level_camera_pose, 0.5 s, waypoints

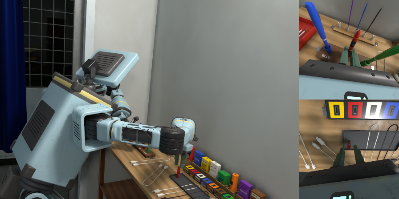R 208 595 1261, 0 100 0, 65 0 -76, 28. L 19 601 1586, 65 56 51, 61 1 -79, 9. Base. Camera 678, 2 21 98, 100 -9 0
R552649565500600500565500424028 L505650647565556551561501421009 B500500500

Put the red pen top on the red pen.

R552658565 L505651647565557551561501421000
